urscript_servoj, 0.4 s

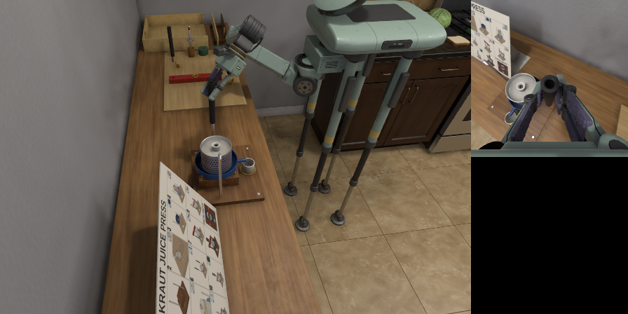R joints 21 113 -53 100 -97 95 52, 689 305 305, 62 35 -71, 51 -86 2, 20. Torso joints 610. Base. Camera 743 1206 907, -11 -69 -71, -99 15 1
servoj([0.3652, 1.9776, -0.9275, 1.7396, -1.6946, 1.6535, 0.9099])
rq_move(212)
set_torso([0.610])
set_base([0.000, 0.000, 0.0000])

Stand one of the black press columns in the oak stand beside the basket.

servoj([0.4189, 1.8386, -1.0313, 1.9536, -1.8015, 1.5799, 1.0193])
rq_move(234)
set_base([0.000, 0.000, 0.0001])
